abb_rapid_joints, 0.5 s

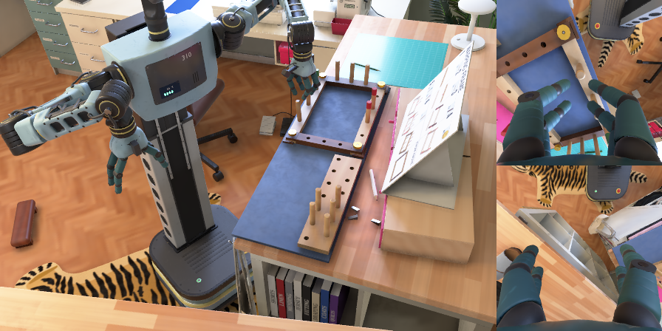R joints 115 69 -87 110 109 -111 -45, 401 -300 1218, 0 0 -100, 0 100 0, 112, tips 19 -66 131, 19 66 131, -19 66 131, -19 -66 131. L joints 67 110 -65 141 -83 86 -143, 282 363 1068, 0 1 -100, -100 -8 0, 24, tips 18 20 131, 19 -20 131, -19 -20 131, -19 20 131. Torso joints 767. Base. Camera 1310 -572 2049, -61 40 -69, 62 78 -9
T_ROB_R: MoveAbsJ [115.0,68.6,-86.8,110.3,108.7,-111.4,-44.5], vmax, fine, tool0;
T_ROB_R: g_MoveTo 111.7;
T_ROB_R: Set_thumb [18.6,-65.9,131.1];
T_ROB_R: Set_index [18.6,65.8,131.2];
T_ROB_R: Set_middle [-18.6,65.7,131.2];
T_ROB_R: Set_ring [-18.6,-65.7,131.2];
T_ROB_L: MoveAbsJ [67.3,110.2,-64.7,141.5,-82.6,86.5,-142.7], vmax, fine, tool0;
T_ROB_L: g_MoveTo 24.2;
T_ROB_L: Set_thumb [18.4,20.3,131.2];
T_ROB_L: Set_index [18.6,-20.0,131.2];
T_ROB_L: Set_middle [-18.6,-20.1,131.2];
T_ROB_L: Set_ring [-18.6,20.2,130.9];
Set_torso [767.2];
Set_base [0.0,0.0,0.0];

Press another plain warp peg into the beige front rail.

T_ROB_R: Set_thumb [18.6,-65.8,131.2];
T_ROB_R: Set_index [18.6,65.7,131.2];
T_ROB_L: MoveAbsJ [64.8,110.1,-68.1,142.6,-86.3,82.0,-141.6], vmax, fine, tool0;
T_ROB_L: g_MoveTo 24.8;
T_ROB_L: Set_thumb [18.4,20.7,131.3];
T_ROB_L: Set_index [18.6,-20.4,131.3];
T_ROB_L: Set_middle [-18.6,-20.0,131.4];
T_ROB_L: Set_ring [-18.6,20.6,131.0];
Set_base [0.0,-0.1,0.0];
